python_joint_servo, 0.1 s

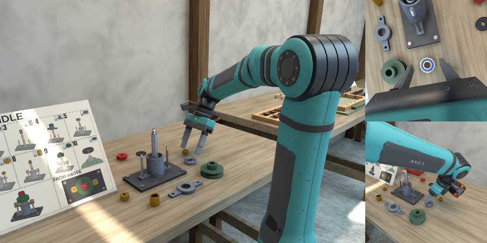R joints 17 -9 120 24 82 58, 506 -41 61, -7 45 -89, 99 15 0, 66. Base. Camera -325 541 489, 80 -52 -31, -55 -84 0
arm.servo_j([0.298, -0.154, 2.092, 0.427, 1.438, 1.013])
arm.gripper.move(0.066)
base.move(0.000, 0.000, 0.000)

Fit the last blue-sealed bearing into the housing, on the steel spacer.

arm.servo_j([0.297, -0.147, 2.112, 0.428, 1.413, 1.002])
